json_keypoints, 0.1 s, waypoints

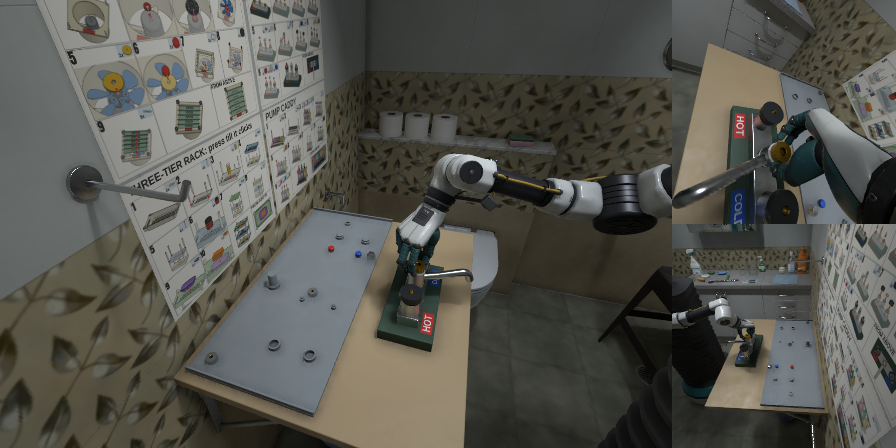R 489 -371 127, 0 -1 -100, 72 69 -1, 35, tips 15 22 124, 24 71 125, 6 72 125, -10 41 65, -21 40 59. Base. Camera 603 241 638, 10 -83 -55, -100 -9 -3
{"arm": {"points": [488.5, -369.6, 246.8, 468.8, -389.8, 127.0, 508.4, -352.0, 126.6], "thumb": [15.2, 21.9, 124.4], "index": [24.0, 71.4, 124.9], "middle": [6.2, 71.8, 125.1], "ring": [-9.9, 41.0, 65.4], "little": [-21.2, 39.6, 58.8]}, "base": [0.0, 0.0, 0.000]}

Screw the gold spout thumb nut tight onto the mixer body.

{"arm": {"points": [489.6, -370.8, 247.6, 490.0, -397.6, 127.6, 489.4, -344.0, 127.6], "thumb": [14.4, 21.8, 124.4], "index": [24.0, 70.5, 124.9], "middle": [6.1, 72.2, 124.7], "ring": [-10.0, 41.6, 65.3], "little": [-21.3, 38.6, 59.7]}, "base": [-0.2, 0.6, 0.000]}
